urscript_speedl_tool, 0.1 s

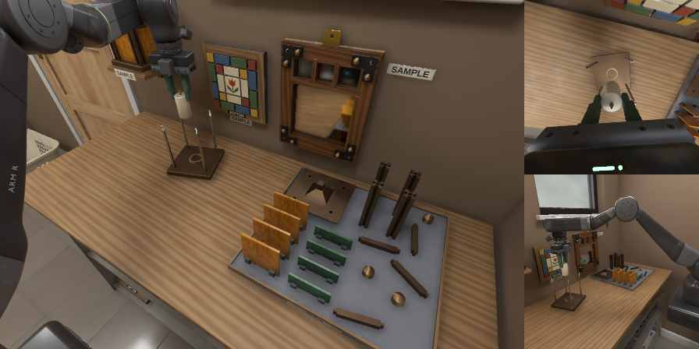R -247 339 746, 0 100 0, 97 0 -25, 36. Base. Camera 596, -2 66 75, 100 3 0

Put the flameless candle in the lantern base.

speedl(in_tool([-0.005, -0.003, 0.169, 0.00, 0.00, 0.00]), a=5)
rq_move(255)
set_base([0.000, 0.000, 0.00])
